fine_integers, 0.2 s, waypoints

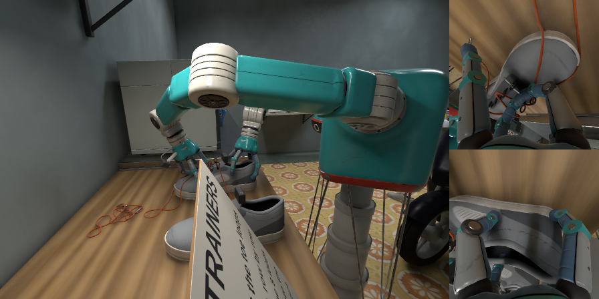R 369 172 54, 9 39 -92, -99 16 -3, 91, tips 0 -57 123, 59 0 123, 0 48 123, -54 0 123. L 483 264 70, -30 -28 -91, 71 57 -41, 0, tips 0 1 111, 89 0 115, 0 -4 111, -90 0 114. Base. Camera 100 817 364, 43 -85 -30, -89 -45 -3
36948,17224,5359,-18171,21149,3475,9141,0,-5686,12282,5859,0,12319,0,4794,12307,-5366,0,12316,48255,26361,6964,-12579,-26479,5790,0,0,132,11065,8872,0,11483,0,-421,11123,-8957,0,11425,0,0,0

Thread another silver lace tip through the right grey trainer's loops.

36986,17228,5266,-18127,21231,3562,7659,0,-1988,11684,1160,-1200,11519,-500,1396,11410,-561,-1300,10919,48049,26650,7014,-12577,-26477,5791,15,0,-1565,9371,8697,0,11604,0,2109,8259,-8679,0,11623,4,1,-4
